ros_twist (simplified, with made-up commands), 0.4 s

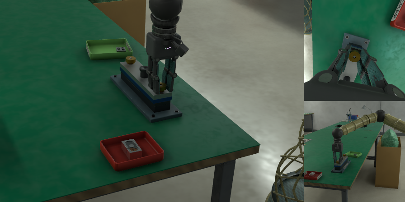R 765 90 92, 1 0 -100, 98 22 1, 29. Base. Camera 1085 1313 716, -21 -86 -47, -98 21 4

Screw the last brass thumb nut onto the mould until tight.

twist: {linear: {x: 0.000, y: 0.000, z: 0.000}, angular: {x: 0.00, y: 0.00, z: -0.01}}
gripper: {position: 0.043}
cmd_vel: {linear: {x: 0.000, y: 0.000}, angular: {z: 0.000}}
